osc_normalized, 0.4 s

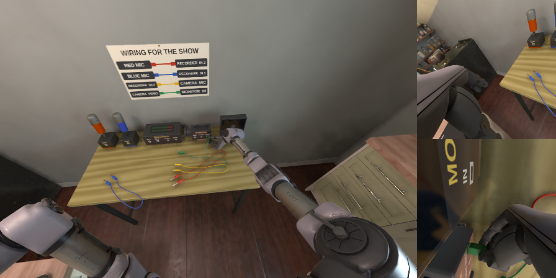R 650 -513 50, 93 34 -16, -16 -1 -99, 4, tips 13 36 124, 21 55 126, 5 53 127, -12 43 55, -28 40 51. L 584 206 309, 9 -4 -100, -93 -36 -7, 96, tips 15 12 123, 26 -105 124, 5 -106 125, -16 -106 122, -40 -102 103. Base. Head -46 49. Camera 213 -55 779, 46 -47 -75, -72 -70 0

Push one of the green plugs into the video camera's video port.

[-0.063, 0.037, -0.051, 0.009, 0.014, 0.012, 1.00, 0.000, 0.000, 0.000, 0.000, 0.000, 0.000, 0.000, 0.000, 0.000, 0.000, 0.000, 0.000, 0.000, 0.000, 0.000, 0.000, 0.000, 0.000, 0.000, 0.000, 0.000, -1.00, 0.000, 0.000, 0.000, 0.000, 0.000, 0.000, 0.000, 0.000, 0.000, 0.000, 0.000, 0.000, 0.000, 0.000, 0.000, 0.002, -0.001, 0.000, 0.000, 0.000]
